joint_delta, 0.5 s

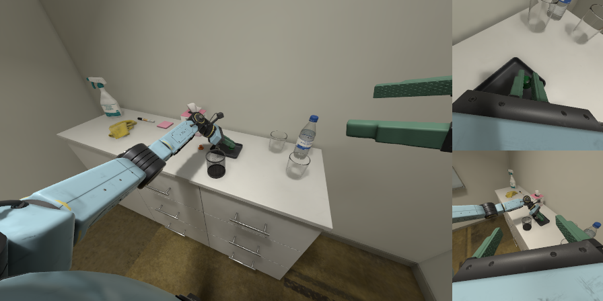R joints 60 43 -22 136 -96 69 8, 367 -82 411, 44 84 -31, 90 -40 18, 110. L joints 58 24 -33 40 -95 66 -67, 672 235 60, 42 -66 -63, -84 -54 0, 16. Torso joints 250. Camera 101 32 495, 73 30 -62, 38 -93 0

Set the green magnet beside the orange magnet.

L452564526618400409720498
